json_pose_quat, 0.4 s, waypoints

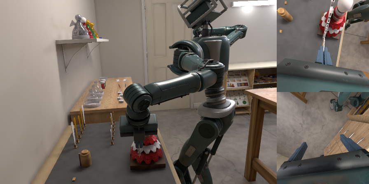R 248 -397 1136, 0 0 -100, 0 100 0, 110. L -18 673 971, 29 -31 -90, -74 -67 0, 1. Base. Camera -394 1105 1306, 62 -74 -26, -77 -63 -5
{"right": {"position": [0.248, -0.397, 1.136], "rotation": [0.001, 0.001, 1.000, 0.000], "gripper": 0.110}, "left": {"position": [-0.018, 0.673, 0.971], "rotation": [0.087, 0.892, -0.395, 0.201], "gripper": 0.001}, "base": [0.000, 0.000, 0.000]}

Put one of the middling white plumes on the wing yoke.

{"left": {"position": [-0.018, 0.674, 0.971], "gripper": 0.014}}
